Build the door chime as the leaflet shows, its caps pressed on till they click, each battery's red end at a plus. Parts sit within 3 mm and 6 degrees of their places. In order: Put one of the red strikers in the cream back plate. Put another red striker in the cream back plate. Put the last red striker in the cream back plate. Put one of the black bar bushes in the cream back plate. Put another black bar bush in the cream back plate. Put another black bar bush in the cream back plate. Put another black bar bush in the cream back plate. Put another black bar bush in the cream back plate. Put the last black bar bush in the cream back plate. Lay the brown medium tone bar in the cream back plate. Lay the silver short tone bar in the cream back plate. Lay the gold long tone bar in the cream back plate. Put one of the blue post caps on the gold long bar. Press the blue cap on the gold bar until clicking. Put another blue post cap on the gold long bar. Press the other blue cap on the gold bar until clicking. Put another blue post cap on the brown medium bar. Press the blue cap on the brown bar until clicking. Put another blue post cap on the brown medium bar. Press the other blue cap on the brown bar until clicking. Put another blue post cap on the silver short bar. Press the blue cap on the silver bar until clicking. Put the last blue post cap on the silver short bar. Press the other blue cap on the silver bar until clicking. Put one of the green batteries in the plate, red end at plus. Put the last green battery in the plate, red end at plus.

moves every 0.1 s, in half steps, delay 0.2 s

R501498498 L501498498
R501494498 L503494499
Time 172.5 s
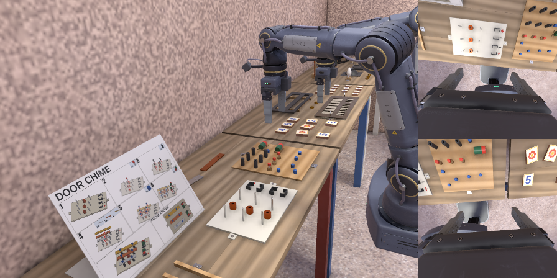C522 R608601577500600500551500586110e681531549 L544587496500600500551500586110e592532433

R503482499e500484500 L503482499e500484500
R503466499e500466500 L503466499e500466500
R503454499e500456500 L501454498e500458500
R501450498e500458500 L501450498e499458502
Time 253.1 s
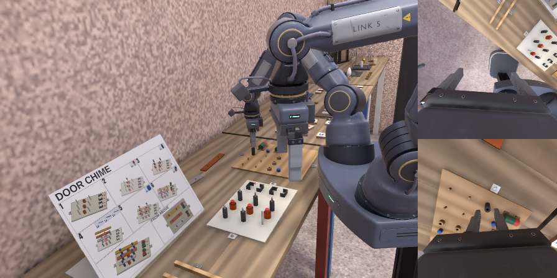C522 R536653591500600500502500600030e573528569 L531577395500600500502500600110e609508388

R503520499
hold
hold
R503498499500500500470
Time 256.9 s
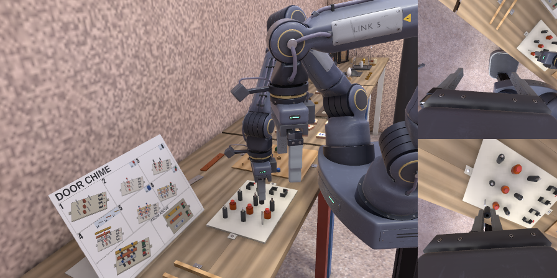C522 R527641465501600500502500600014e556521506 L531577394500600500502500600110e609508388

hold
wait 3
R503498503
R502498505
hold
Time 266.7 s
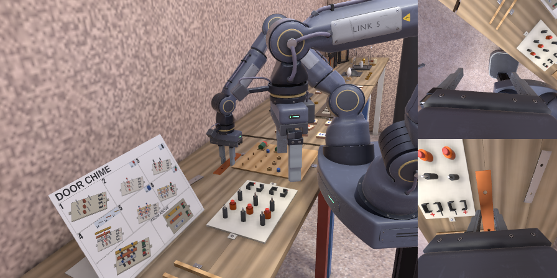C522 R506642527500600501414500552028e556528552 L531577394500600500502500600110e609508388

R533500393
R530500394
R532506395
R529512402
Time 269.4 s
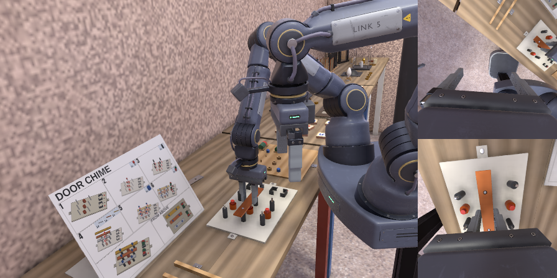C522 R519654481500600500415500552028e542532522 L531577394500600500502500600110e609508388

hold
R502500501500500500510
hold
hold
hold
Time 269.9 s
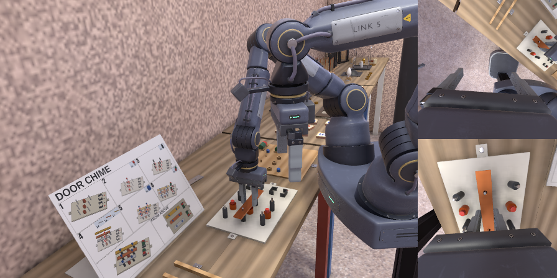C522 R519655481500600500415500552028e542533521 L531577394500600500502500600110e609508388

R504496501
R504480501
R498462506500500500504
R480456524
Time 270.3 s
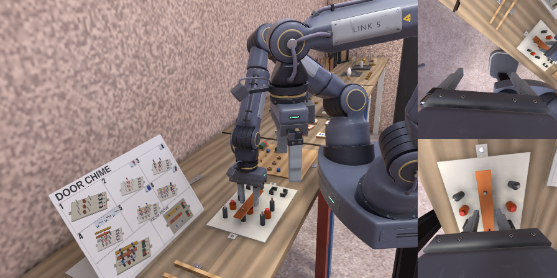C522 R519655481500600500415500552038e542533522 L531577394500600500502500600110e609508388

R461462545500502500500
R442474566500506500500
R432486577500508500500
R425494583500508500500
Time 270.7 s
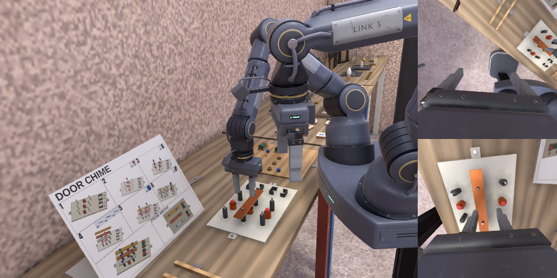C522 R513646488500600500415500553042e545530531 L531577394500600500502500600110e609508388

R425498583500508500500
R428500581499506502500
R428500580499506502500
R425498583500508500500
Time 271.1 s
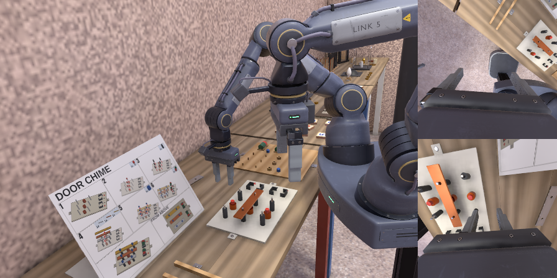C522 R498645504501600500418501558042e544534539 L531577394500600500502500600110e609508388

R427500583502508501500
R428502581501508503500e480548531
R428508580499508502500e475556525
R432526575500508500500e469566514
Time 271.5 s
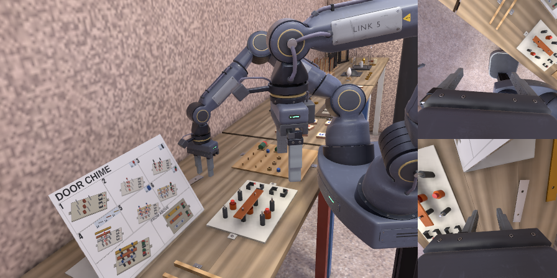C522 R482645522501600500422501562042e541542546 L531577394500600500502500600110e609508388

R444542562502506501500
R467548536
R489546513
R499526502
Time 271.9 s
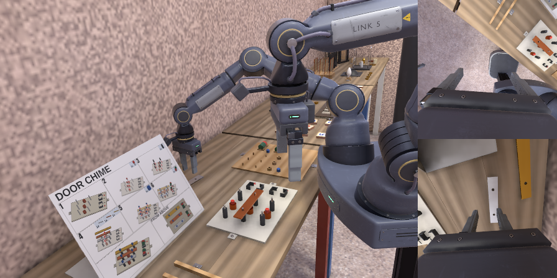C522 R466653539501600500425501567042e534558550 L531577394500600500502500600110e609508388

hold
hold
hold
hold
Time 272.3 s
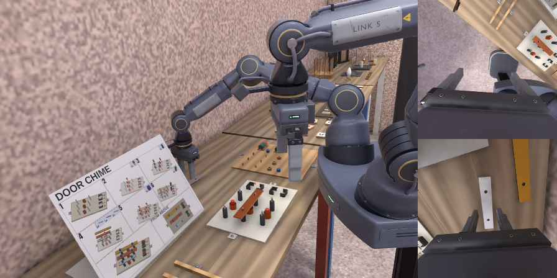C522 R465657540500600500425500566042e533561550 L531577394500600500502500600110e609508388

hold
R503498497
hold
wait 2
R500514500
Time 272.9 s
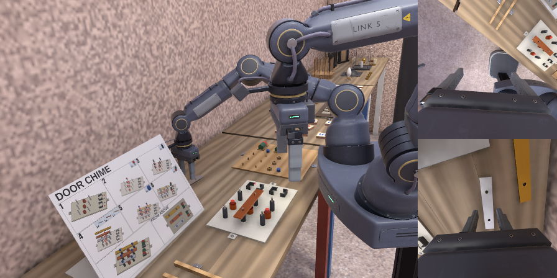C522 R465657539500600500425500566042e533560550 L531577394500600500502500600110e609508388

R497532501500502500500
R499540502
R500532500
R502518501
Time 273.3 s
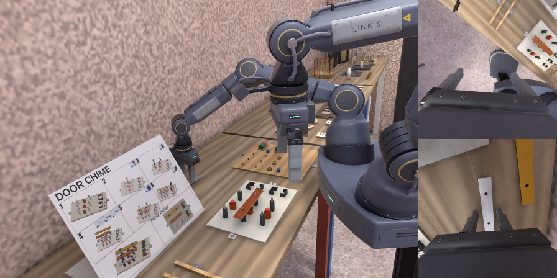C522 R465662539501600500426500567042e532563549 L531577394500600500502500600110e609508388

hold
R503500499
R503498499500500500460
R503498499500500500460
R501498498500500500460
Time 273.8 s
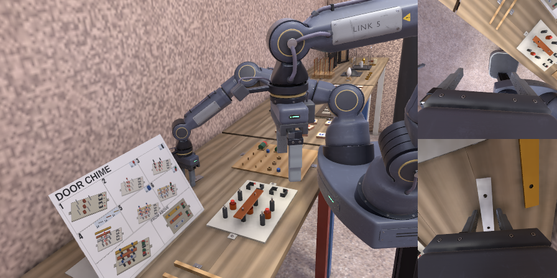C522 R465666539500600500426500567042e531566549 L531577394500600500502500600110e609508388

hold
R502498501500500500467
hold
R502496501
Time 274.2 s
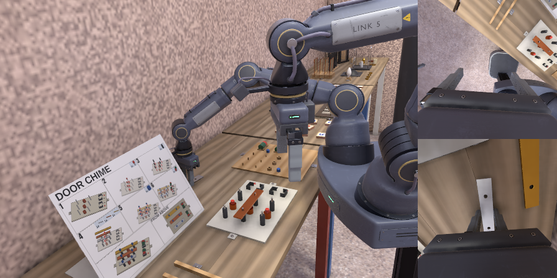C522 R465666539501600500426500567028e531566549 L531577394500600500502500600110e609508388

R502476501
R502450501
R503422499
R505406498
R519418484
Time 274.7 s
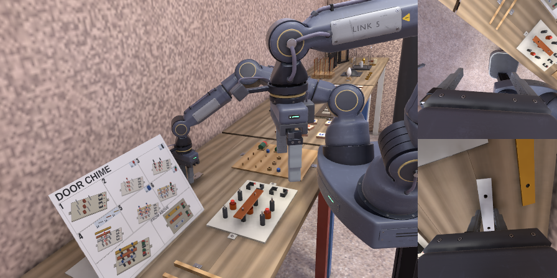C522 R465661539501600500426500567028e532563549 L531577394500600500502500600110e609508388

R535440464500498500500
R556468444500496500500
R572482429500494500500
R580490426500494500500
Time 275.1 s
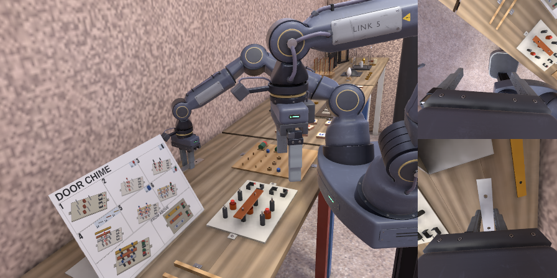C522 R469644535500600500426500567028e537550549 L531577394500600500502500600110e609508388

R582494422498492499500e524458488
R582498422498492499500e521466485
R584498421500494500500
R581498424500494500500
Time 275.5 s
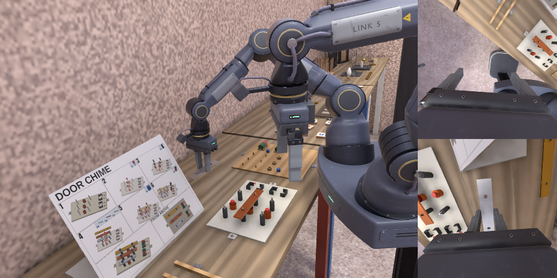C522 R485642519500600500422500563028e544538546 L531577394500600500502500600110e609508388

R582498422498492499500
R579498423499492497500
R579498423500494500500
R582498422500494500500
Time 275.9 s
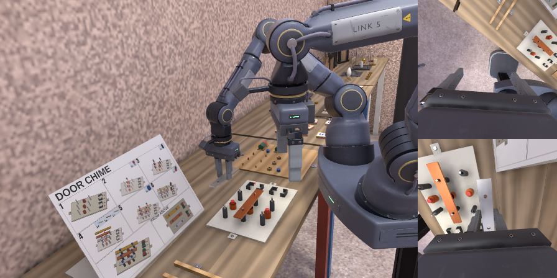C522 R505642500500600500419500558028e548529537 L531577394500600500502500600110e609508388

R581500424500494500500
R581506424500494500500
R574514430500494500500
R556522449499496497500
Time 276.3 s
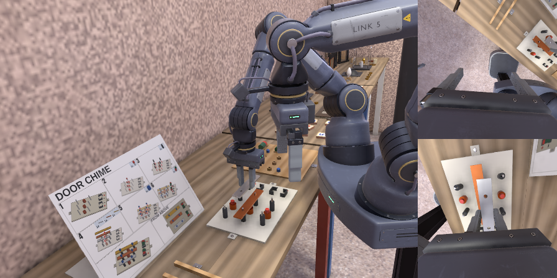C522 R521642485500600500416500555028e550525529 L531577394500600500502500600110e609508388

R532526474
R512518492
R504506500
hold
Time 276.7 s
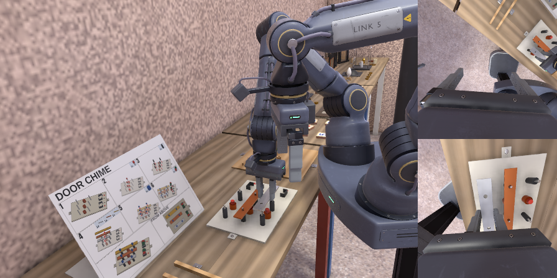C522 R532647473501600500415500552028e549526517 L531577394500600500502500600110e609508388

hold
hold
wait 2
R499498502
hold
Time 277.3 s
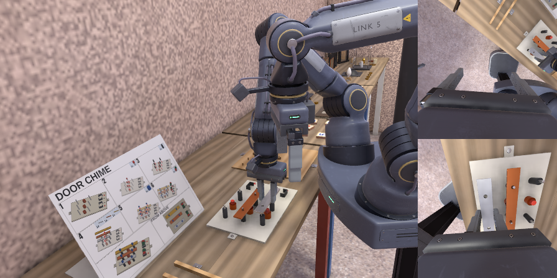C522 R533648473501600500415501552028e548526517 L531577394500600500502500600110e609508388

R501498503
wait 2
R502508501
R501516498
R501516498
